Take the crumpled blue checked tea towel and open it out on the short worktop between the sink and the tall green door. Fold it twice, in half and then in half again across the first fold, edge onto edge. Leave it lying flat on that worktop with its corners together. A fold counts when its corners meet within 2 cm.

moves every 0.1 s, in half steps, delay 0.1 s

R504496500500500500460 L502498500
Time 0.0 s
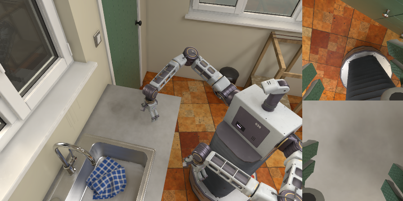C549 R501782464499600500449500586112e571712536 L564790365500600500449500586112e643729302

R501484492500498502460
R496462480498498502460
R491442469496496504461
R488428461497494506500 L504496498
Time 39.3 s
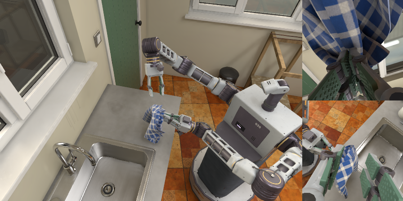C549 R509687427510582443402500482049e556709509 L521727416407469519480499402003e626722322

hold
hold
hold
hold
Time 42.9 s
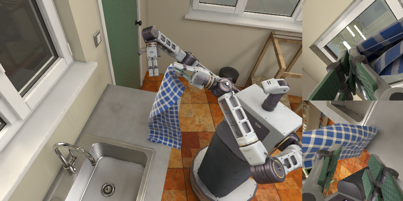C549 R507698476508573432513567573049e570725541 L530646426409466524461587472003e625710332

R504518520500528474500 L507446505524510496500
R506520518500528474500 L507446505522510496500e494488527
R505520516500526474500 L507448505522510496500e495486529
R503518516500526474500 L506448503524508496500e493488533
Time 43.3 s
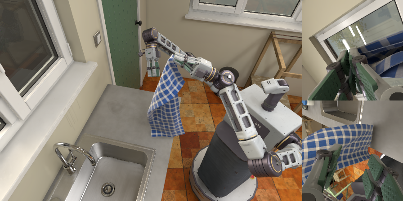C549 R507703480508571430541562567049e573729545 L530634428409466524463592490003e623707338

R503518516500526474500 L504448504524508496500
R503520514500526474500 L504448504524508496500
R503520512499526472500 L504448504524508496500
R505520510499526472500 L504448504524510498500
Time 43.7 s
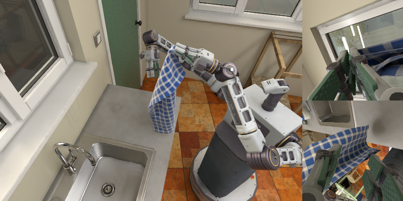C549 R507708484508569428565552556049e576733548 L530624429409465524466594509003e622705344

R505520510499524472500 L504450502524510498500
R505520510499524472500 L506452503524508496500
R503520508497526472500 L506450503524508496500
R505520508497526472500 L506448503522508496500
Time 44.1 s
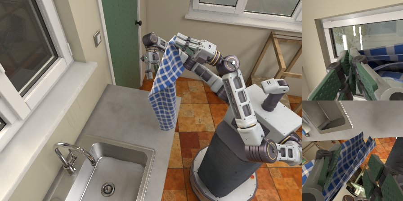C549 R507713486508566426584536541049e579736551 L530614430410464524471591528003e622702351

R505520508499524472500 L504450504522510496500
R505520508499524472500 L504450502524510496500e513468535
R503522508499524472500 L504450502524508496500e521460532
R505520508499524472500 L506450501522508496500e519464536
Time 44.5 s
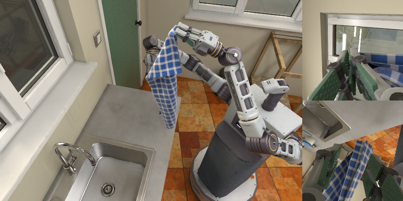C549 R507719488508564423596517524049e582739554 L530603431410463524477586545002e624696359

R505514506498520478500 L506460503518508496500e515474535
R503510506499516484500 L506470499514504499500e513482529
R504504502499508490500 L506482499508502499500e508490519
hold
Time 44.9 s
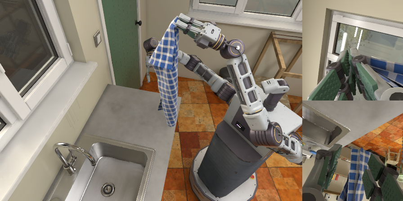C549 R507722489507562422599502510049e585742556 L530596431410462523481580556002e628690364

hold
hold
hold
hold
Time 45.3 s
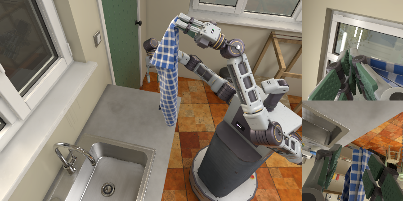C549 R507722489507561421599501510049e585742556 L530596431410462524481580557002e628689365

L506496499
L508496499
hold
hold
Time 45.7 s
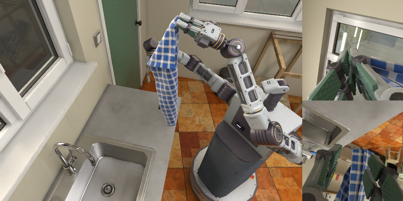C549 R507722489507561421599501510049e585742556 L531596431410462524481580557002e628689365

hold
hold
hold
hold
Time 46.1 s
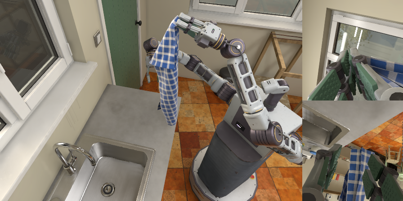C549 R507722489507561421599501510049e585742556 L530596431410462524481580557002e628689365

hold
hold
hold
hold
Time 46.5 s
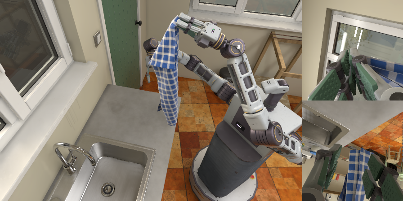C549 R507722489507561421599501510049e585742556 L530596431410462524481580557002e628689365

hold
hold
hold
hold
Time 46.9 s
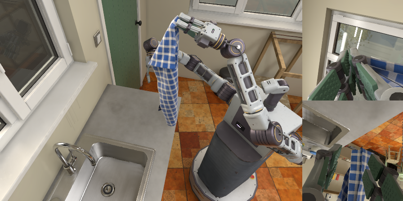C549 R507722489507561421599501510049e585742556 L530596431410462524481580557002e628689365

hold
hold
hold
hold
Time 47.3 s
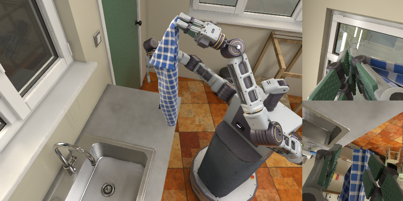C549 R507722489507561421599501510049e585742556 L530596431410462524481580557002e628689365

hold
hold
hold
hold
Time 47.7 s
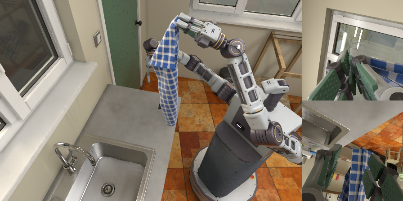C549 R507722489507561421599501510049e585742556 L530596431410462524481580557002e628689365

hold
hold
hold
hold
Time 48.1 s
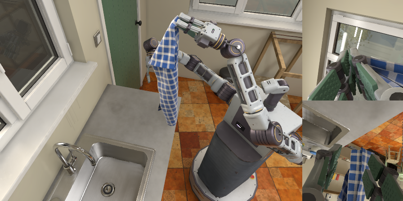C549 R507722489507561421599501510049e585742556 L530596431410462524481580557002e628689365

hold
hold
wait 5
R503500492502494502487 L506502495502508500500
R505504486504488502500 L505508493500516500500
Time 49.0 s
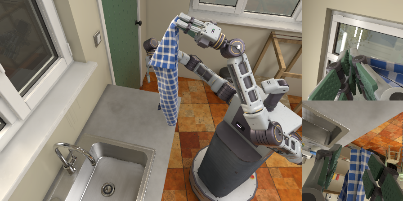C549 R507723489507561421599501511049e585742556 L531596432411462524482580557002e628689365

R506508477506484501500 L503514490500524498500
R506508473506482501500 L501516490500528498500
R506508473506480503500 L503518492498530498500
R508508475506480503500 L505518493498530498500
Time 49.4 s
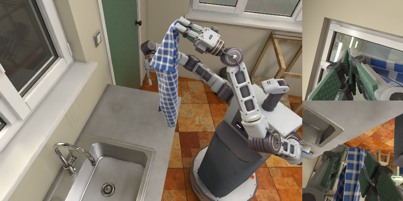C549 R508725484516565426597502523036e582740553 L530600430416464540493581559002e625694359

R508508475506480501500 L507516493498528498500
R508508475506480501500 L505516493498528498500
R508508475506480501500 L503516492500530498500
R508508475506480503500 L503518492500530498500
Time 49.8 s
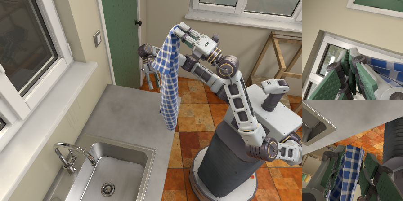C549 R509728479526569432593502538036e577737550 L530604429426466558507582557002e622700354

R506508473506480503500e476480476 L505518491498530500500
R506508475506480501500e480480478 L505518493498528500500
R508506475506480501500 L505518491500528498500
R508510475506480501500 L507516493500528498500
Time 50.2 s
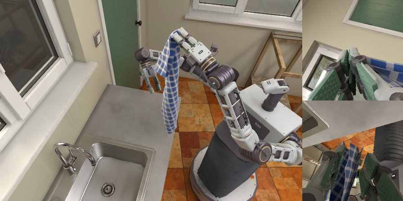C549 R509730473535572440586501551036e573734545 L530608427440467573520582554002e619706355

R506508479504484504500 L505514493498524498500
R504504484504488502500 L506510497498518500500e499496514
L506504497500510500500
hold
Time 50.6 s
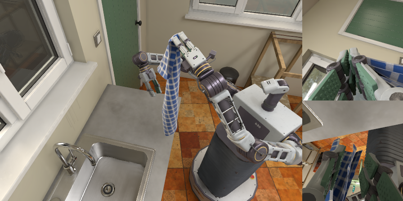C549 R510732469541574447580500561036e569732541 L530612426452469582529582549002e617708358

hold
R504496500
hold
hold
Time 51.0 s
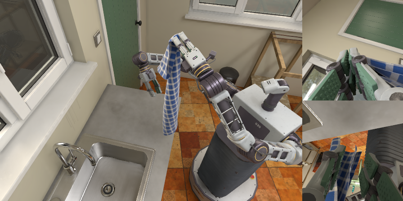C549 R510732470541574447580500561036e569732541 L530612426452469582530582549002e617708358

hold
hold
hold
hold
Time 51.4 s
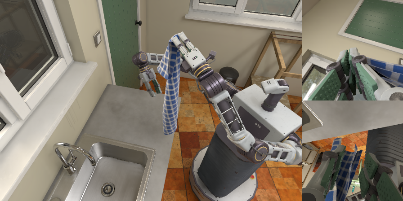C549 R510732469541574447580500560036e569732541 L530612426452469582530582549002e617708358

hold
hold
hold
hold
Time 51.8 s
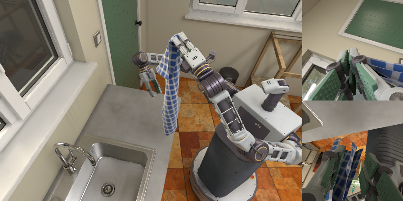C549 R510732469541574447580500560036e569732541 L530612426452469582530582549002e617708358

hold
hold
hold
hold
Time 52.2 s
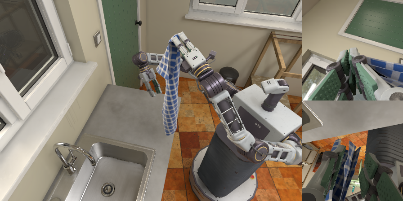C549 R510732469541574447580500560036e569732541 L530612426452469582530582549002e617708358

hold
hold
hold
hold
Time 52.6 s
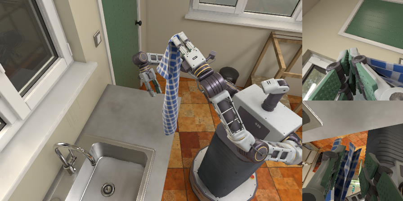C549 R510732469541574447580500560036e569732541 L530612426452469582530582549002e617708358

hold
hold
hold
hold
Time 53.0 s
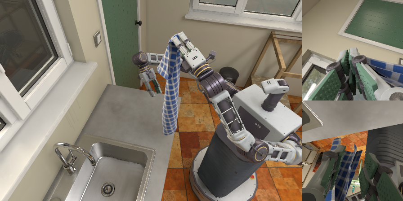C549 R510732469541574447580500560036e569732541 L530612426452469582530582549002e617708358

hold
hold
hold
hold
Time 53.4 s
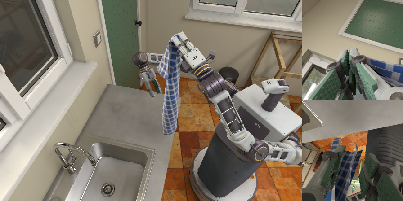C549 R510732469541574447580500560036e569732541 L530612426452469582530582549002e617708358

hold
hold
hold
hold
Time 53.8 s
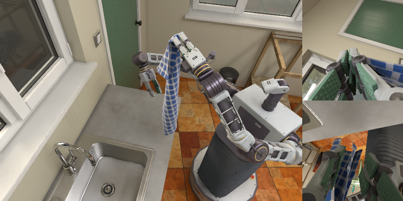C549 R510732469541574447580500560036e569732541 L530612426452469582530582549002e617708358

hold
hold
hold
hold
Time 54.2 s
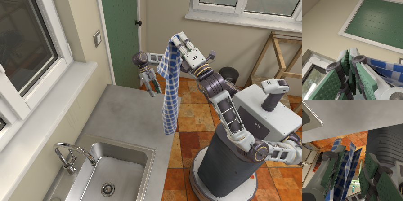C549 R510732469541574447580500560036e569732541 L530612426452469582530582549002e617708358

R507506489500492502494
R510518477500482502500
R513526467502474502500
R515530462502472502500
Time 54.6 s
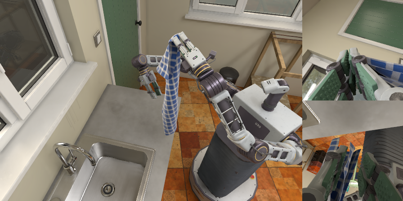C549 R511735466544575451574500567030e568731540 L530612426452469582530582549002e617708358

R514532460502470502500
R515534462500470502500
R515532462500470502500
R515530462500470502500
